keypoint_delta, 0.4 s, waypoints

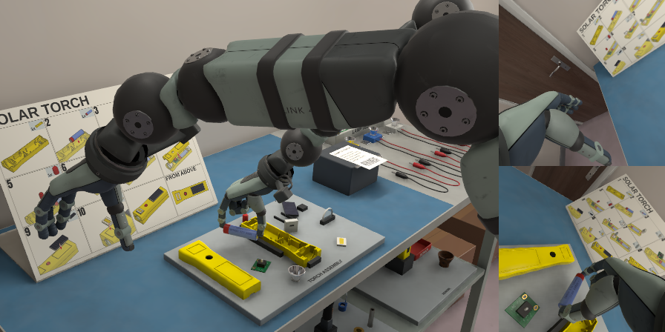R 3 538 879, 0 100 0, -94 0 35, 41, tips 13 4 105, 12 77 106, 6 38 52, -9 36 47. L -176 359 563, 0 100 0, 93 0 -38, 81, tips 13 10 103, 18 -89 104, 3 -89 105, -11 -90 102. Base. Camera 602, 1 43 90, 100 -3 0

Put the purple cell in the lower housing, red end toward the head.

R501501502486500506515500495t500511500i500489500m500500500r500500500 L500501500501500499501500499 B500500500
